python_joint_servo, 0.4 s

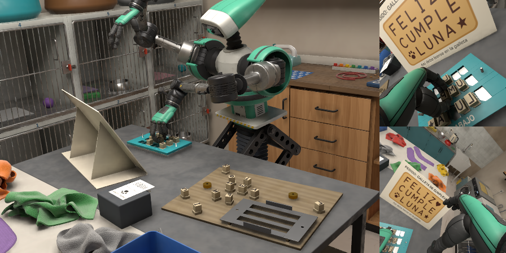R joints 127 38 -68 94 -96 107 -127, 479 -131 425, 0 0 -100, 100 0 0, 96, tips 15 -12 123, 21 106 124, 4 106 125, -13 107 122, -28 104 102. L joints 99 17 -100 117 50 -93 113, 421 -46 42, 3 -3 -100, -98 -18 -2, 20, tips 15 -29 124, 23 -64 126, 7 -64 125, -11 -43 56, -22 -42 51. Torso joints 224. Base. Camera 1272 1498 667, -52 -80 -32, -83 56 -6
right.servo_j([2.216, 0.671, -1.185, 1.642, -1.670, 1.871, -2.208])
right.gripper.move(0.096)
right.move_thumb(0.015, -0.012, 0.123)
right.move_index(0.021, 0.106, 0.124)
right.move_middle(0.004, 0.106, 0.125)
right.move_ring(-0.013, 0.107, 0.122)
right.move_little(-0.028, 0.104, 0.102)
left.servo_j([1.734, 0.301, -1.754, 2.051, 0.871, -1.630, 1.976])
left.gripper.move(0.020)
left.move_thumb(0.015, -0.029, 0.124)
left.move_index(0.023, -0.064, 0.126)
left.move_middle(0.007, -0.064, 0.125)
left.move_ring(-0.011, -0.043, 0.056)
left.move_little(-0.022, -0.042, 0.051)
torso.move(0.224)
base.move(0.000, 0.000, 0.000)

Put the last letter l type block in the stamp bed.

right.servo_j([2.220, 0.668, -1.184, 1.639, -1.669, 1.874, -2.209])
left.servo_j([1.796, 0.326, -1.692, 2.070, 0.973, -1.711, 2.014])
left.gripper.move(0.030)
left.move_thumb(0.015, -0.024, 0.124)
left.move_index(0.023, -0.070, 0.126)
left.move_middle(0.007, -0.069, 0.125)
left.move_ring(-0.010, -0.041, 0.061)
left.move_little(-0.022, -0.040, 0.056)
torso.move(0.223)
